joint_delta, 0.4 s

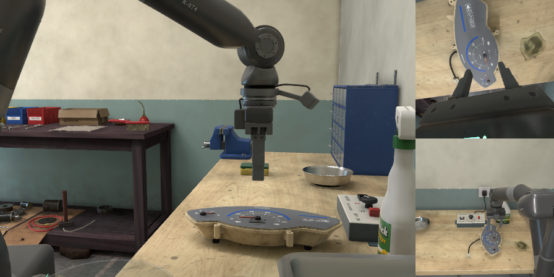R joints -12 16 -7 104 3 61 17, 566 61 148, 0 1 -100, -21 -98 -1, 60. Camera 412 -656 307, 8 99 -14, 100 -8 -1

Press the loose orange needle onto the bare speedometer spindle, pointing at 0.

done
